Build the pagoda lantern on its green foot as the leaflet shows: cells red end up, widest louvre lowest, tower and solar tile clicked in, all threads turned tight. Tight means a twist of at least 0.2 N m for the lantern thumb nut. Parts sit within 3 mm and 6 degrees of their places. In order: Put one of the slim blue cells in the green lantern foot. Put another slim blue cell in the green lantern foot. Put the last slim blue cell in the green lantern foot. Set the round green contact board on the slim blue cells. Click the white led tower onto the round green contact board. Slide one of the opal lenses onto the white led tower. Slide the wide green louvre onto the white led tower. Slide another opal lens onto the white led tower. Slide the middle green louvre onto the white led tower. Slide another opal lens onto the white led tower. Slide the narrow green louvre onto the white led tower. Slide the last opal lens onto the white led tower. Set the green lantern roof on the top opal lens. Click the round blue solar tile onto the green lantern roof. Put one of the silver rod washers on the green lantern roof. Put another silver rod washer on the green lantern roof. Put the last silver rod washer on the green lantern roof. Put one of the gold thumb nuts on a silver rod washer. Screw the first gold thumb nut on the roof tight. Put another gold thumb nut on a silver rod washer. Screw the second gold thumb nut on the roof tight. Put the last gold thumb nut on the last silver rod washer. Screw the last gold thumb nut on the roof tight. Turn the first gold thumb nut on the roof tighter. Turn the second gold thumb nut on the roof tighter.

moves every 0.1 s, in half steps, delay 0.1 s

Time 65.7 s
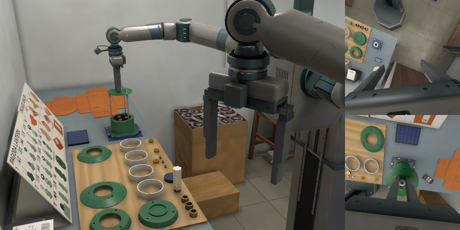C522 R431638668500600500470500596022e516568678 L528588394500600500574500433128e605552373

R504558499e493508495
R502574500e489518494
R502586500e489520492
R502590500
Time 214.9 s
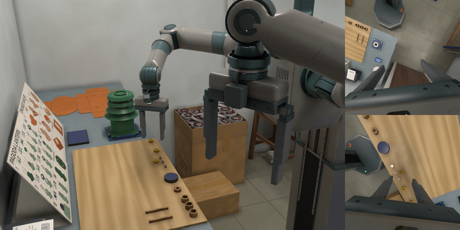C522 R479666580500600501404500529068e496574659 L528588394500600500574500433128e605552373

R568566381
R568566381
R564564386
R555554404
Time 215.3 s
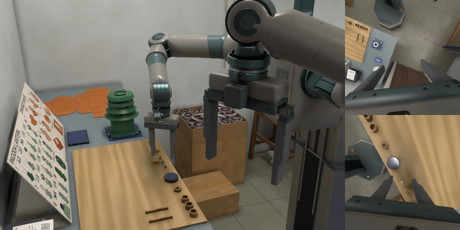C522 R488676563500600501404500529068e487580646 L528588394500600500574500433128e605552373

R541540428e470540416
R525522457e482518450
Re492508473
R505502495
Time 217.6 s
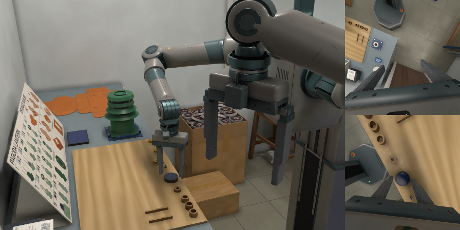C522 R494687550500600500404500529068e481590629 L528588394500600500574500433128e605552373

R503520504
hold
hold
hold
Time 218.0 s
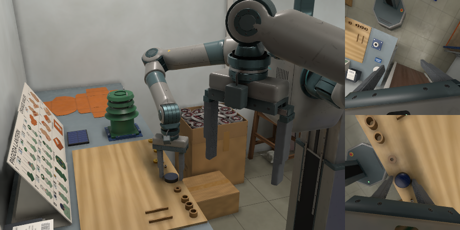C522 R494690550500600500404500529068e481593629 L528588394500600500574500433128e605552373

R500498502500500500460
R500498502500500500460
R500498502500500500460
R500498502500500500490
R502498502500500500490
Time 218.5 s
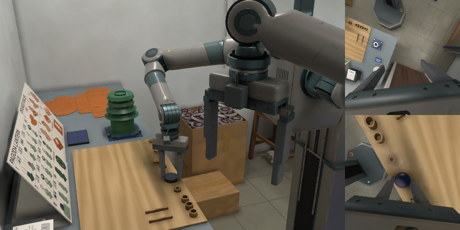C522 R494690550500600500404500529054e481593629 L528588394500600500574500433128e605552373

R502498502500500500490
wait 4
R500482502
R500466502
R497448509
R493442519e502456522
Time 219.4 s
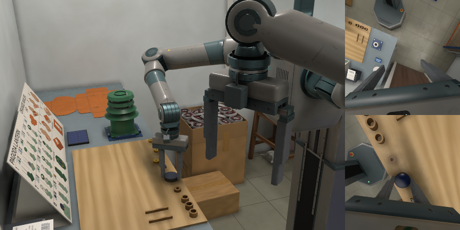C522 R494687550500600500404500529054e481590629 L528588394500600500574500433128e605552373

R479438546e513446553
R462436575
R449436599
R444434615
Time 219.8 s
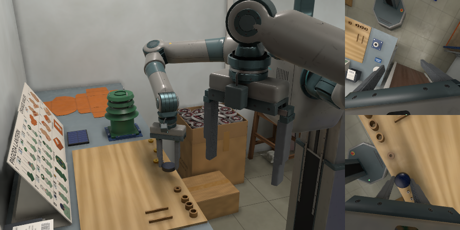C522 R490678558500600500404500529054e485582640 L528588393500600500574500433128e605552373

R440434619e563448613
R439434620e569454610
R439434620e571458598
R439436620e571464590
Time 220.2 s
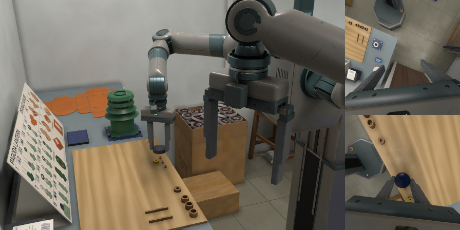C522 R480667576500600500404500529054e496574659 L528588394499600500574500433128e605552373

R441436621
R441436621
R441434621
R439434620
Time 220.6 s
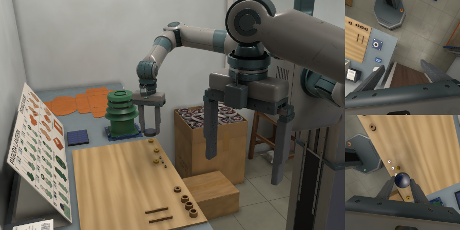C522 R472659593500600500404500529054e505571669 L528588394500600500574500433128e605552373

R439434620
R439434620
R440434619
R440434619
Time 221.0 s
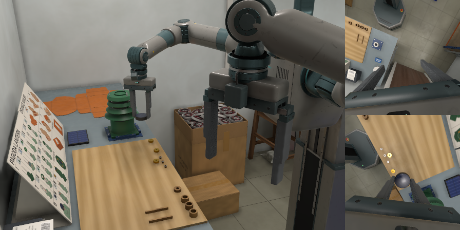C522 R461647615500600500404500529054e517569679 L528588394499600500574500433128e605552373

R440434619e527486518
R440436619e518486511
R442438615e509484505
R445442610
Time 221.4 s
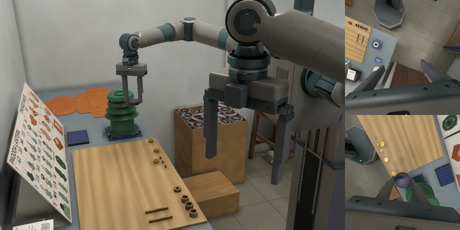C522 R452638631500600500404500529054e521567682 L528588394500600500574500433128e605552373

R445456608
R443472611
R440486617
R440496617
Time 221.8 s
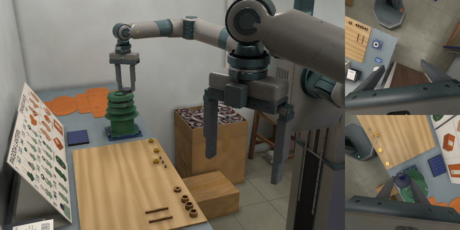C522 R442630651500600499404500529054e521566682 L528588394499600500574500433128e605552373

R450506601
R462518577
R477530546
R488538524
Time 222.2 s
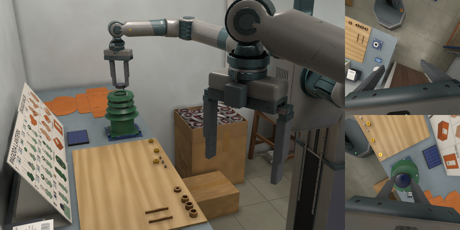C522 R434632667500600499404500529054e518567680 L528588394500600500574500433128e605552373

R497532509
hold
R502506500
hold
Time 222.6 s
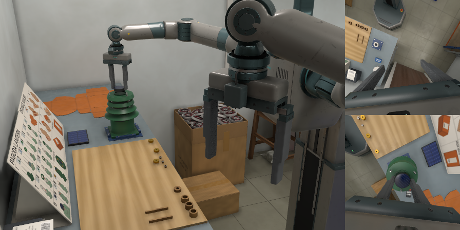C522 R433636669500600500404500529054e518568680 L528588394500600500574500433128e605552373

hold
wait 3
R504496497
hold
hold
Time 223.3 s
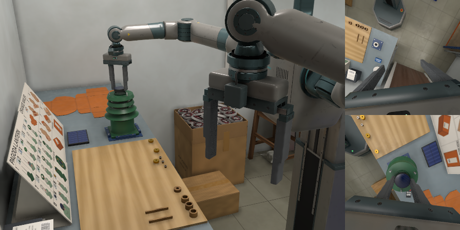C522 R433637669500600500404500529054e518568680 L528588394500600500574500433128e605552373

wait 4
R504506499
R504514499e495498497
R504518499
R504518499
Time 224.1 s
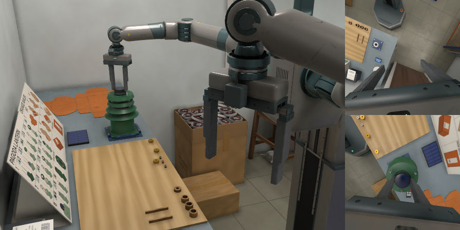C522 R433638669500600500404500529054e518568680 L528588394500600500574500433128e605552373

R504518499
R504520499
R502520500
R502524500
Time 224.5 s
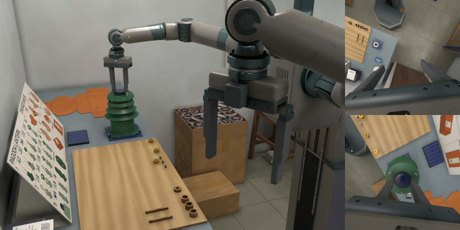C522 R433640669499600500404499529054e518568680 L528588394499600500574500433128e605552373

R502526500
hold
hold
hold
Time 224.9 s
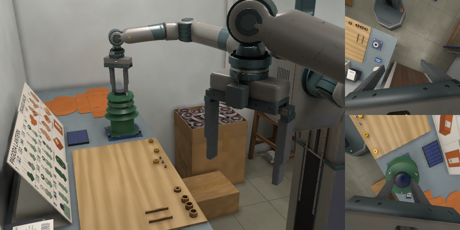C522 R433640669499600501404499529054e517568680 L529588394499600500574501433128e605552373

R504516499
R504506499
R504498499
R504490499
hold
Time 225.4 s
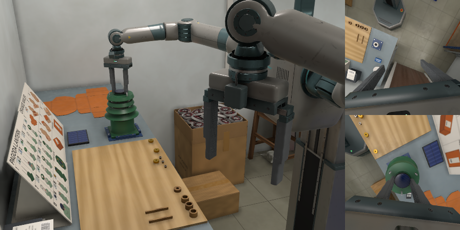C522 R433640669500600501404499529054e518568680 L528588394500600500574500433128e605552373

hold
hold
hold
hold
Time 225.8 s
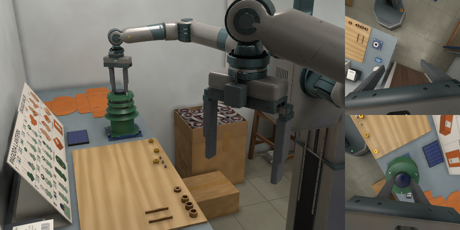C522 R433640669500600501404500529054e518568680 L528588394500600500574500433128e605552373

hold
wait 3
R502498500
R502502500
hold
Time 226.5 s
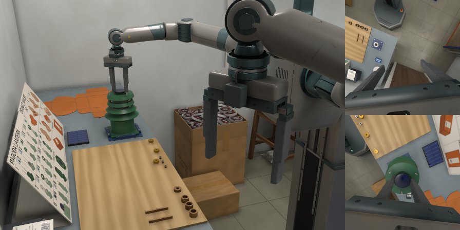C522 R433640669500600500404500529054e518568680 L528588394500600500574500433128e605552373

hold
hold
hold
R504498499500500500510
hold
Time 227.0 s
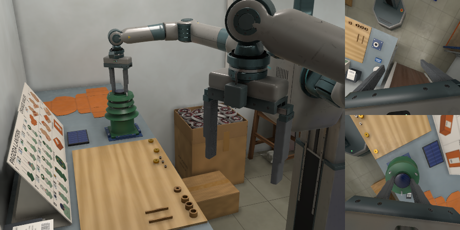C522 R433640669500600500404500529062e518568680 L528588394500600500574500433128e605552373

hold
hold
R502498500
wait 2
R502478500
R505460495
R517442477
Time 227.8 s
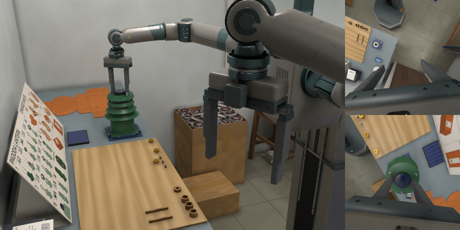C522 R433639669500600500404500529064e518568680 L528588394500600500574500433128e605552373

R535442454
R554458422
R570482397
R580506383e525500516
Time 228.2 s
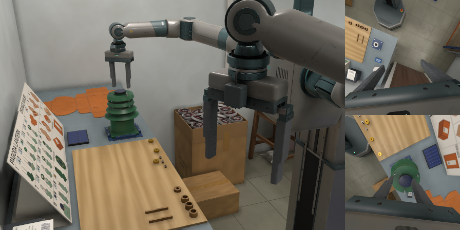C522 R438631661499600501404499529064e522567683 L528588394500600500574500433128e605552373

R584526379
R580550383498500498500
R577570388498500498460
R574584395498500498460
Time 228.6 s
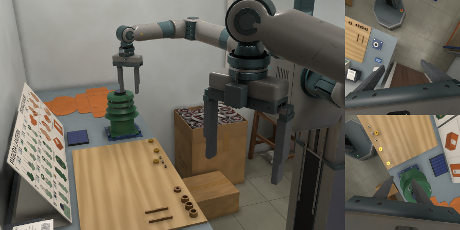C522 R449635644499600501404499529064e524567684 L528588394500600500574500433128e605552373

R570592397498500498464
R571596399
R569598402e470516481
R569596402e461514474
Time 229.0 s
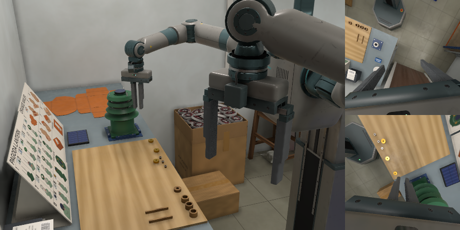C522 R461651626500600501404499529017e522571683 L528588394500600500574500433128e605552373

R567596402
R569596404
R567596404
R567596404
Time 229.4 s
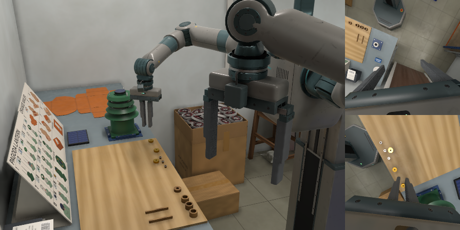C522 R471666610500600501404500529017e514575677 L528588394500600500574500433128e605552373

R564590408
R556576422
R543556442e459526458
R527534465
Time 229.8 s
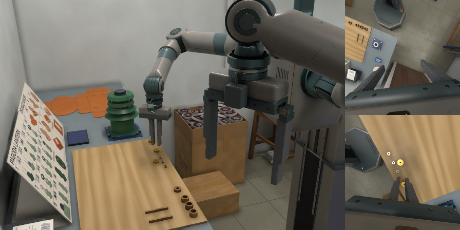C522 R481681596500600501404500529017e505581669 L528588394500600500574500433128e605552373

hold
hold
hold
hold
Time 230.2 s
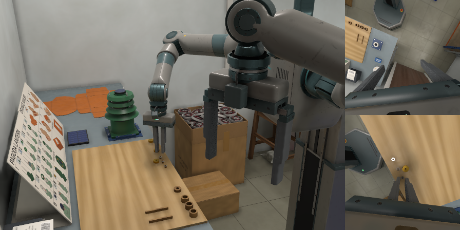C522 R483684592500600500404500529017e503581667 L528588394499600500574500433128e605552373

hold
hold
R500498502
hold
R501500504
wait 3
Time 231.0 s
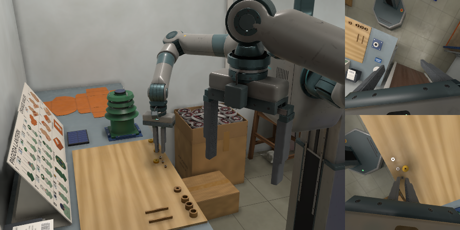C522 R483684593500600500404500529017e504581668 L528588394500600500574500433128e605552373

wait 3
R502512500
R502524498
R502534498
R500534498
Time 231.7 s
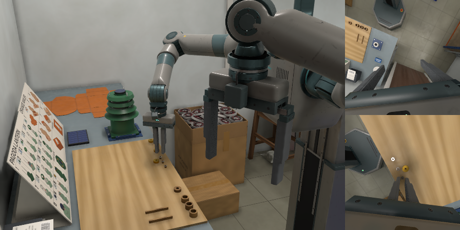C522 R483686593500600500404500529017e503583667 L528588394500600500574500433128e605552373

R502526500
R502514502
hold
hold
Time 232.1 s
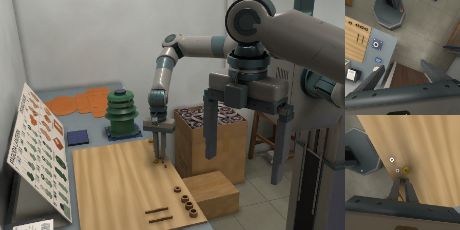C522 R483690592500600500404500529017e502585666 L528588394500600500574500433128e605552373

hold
R502498500500500500494
hold
hold
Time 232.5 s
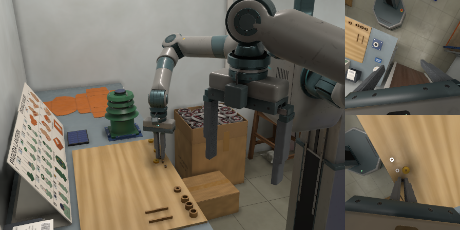C522 R483690592500600500404500529012e502585666 L528588394500600500574500433128e605552373

hold
R500498502498500500497
R500498502498500500506
hold
R502500502500500500500
